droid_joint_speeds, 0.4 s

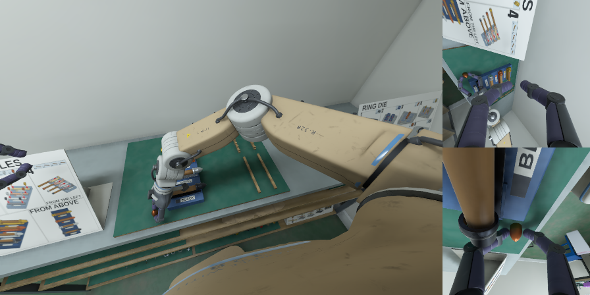R joints 82 -8 -119 70 -36 5 -8, 373 86 833, 1 43 -90, -100 1 0, 23, tips 0 -20 146, 0 20 146. L joints 108 71 -92 118 -52 5 -47, 466 270 1129, 55 -51 -66, 77 0 64, 13, tips 0 15 146, 0 -15 147. Torso joints 545. Base. Head -26 49. Camera 89 -31 1412, 59 -29 -75, -44 -90 0

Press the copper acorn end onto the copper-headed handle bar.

[0.00, 0.00, 0.00, 0.00, 0.00, 0.00, 0.00, 0.99, 0.000, 0.055, -0.024, 0.000, -0.080, -0.041, 0.01, -0.01, 0.00, -0.01, -0.01, 0.00, 0.01, 0.95, 0.000, -0.013, 0.000, 0.000, 0.015, 0.002, 0.000, 0.000, 0.000, 0.000, 0.00, 0.00]
